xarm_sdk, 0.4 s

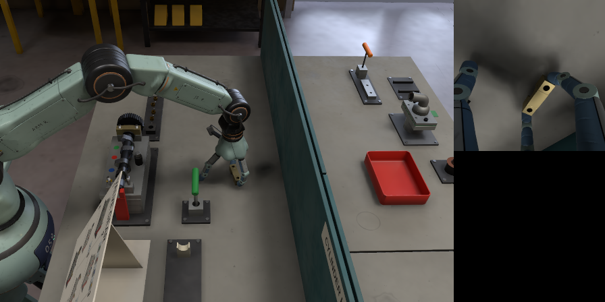R 589 172 20, 0 0 -100, 98 20 0, 103, tips 0 -91 143, 40 17 149, -40 17 149. Base. Camera 497 -758 977, 6 73 -68, 100 -6 3
arm.set_servo_cartesian([588.8, 171.7, 20.4, 179.8, 0.3, 101.4])
arm.set_gripper_position(614)
arm.move_thumb(0.0, -90.7, 142.5)
arm.move_index(40.2, 17.0, 148.9)
arm.move_middle(-40.2, 17.0, 148.9)
base.move(0.0, 0.0, 0.0)

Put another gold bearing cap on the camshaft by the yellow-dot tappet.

arm.set_servo_cartesian([584.8, 170.2, 64.4, 180.0, 0.3, 99.9])
arm.set_gripper_position(525)
arm.move_thumb(0.0, -90.0, 142.8)
arm.move_index(20.2, 14.6, 145.7)
arm.move_middle(-20.3, 14.6, 145.7)
base.move(0.0, 0.2, 0.0)
